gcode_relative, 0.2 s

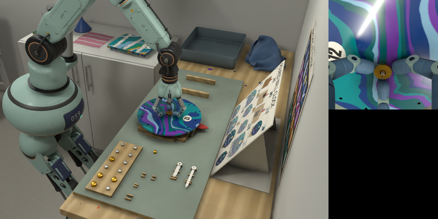R 470 33 59, 2 0 -100, -98 17 -1, 30, tips 0 -23 132, 20 11 133, -20 12 133. Base. Camera 820 -978 836, -28 77 -58, 93 36 2

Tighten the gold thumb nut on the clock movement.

G91 G1 X0.0 Y0.0 Z0.0 A0.0 B0.0 C0.0 S19.7
M100 (thumb) 0.0 6.2 0.1
M100 (index) -4.1 -2.0 0.1
M100 (middle) 4.1 -3.0 0.1
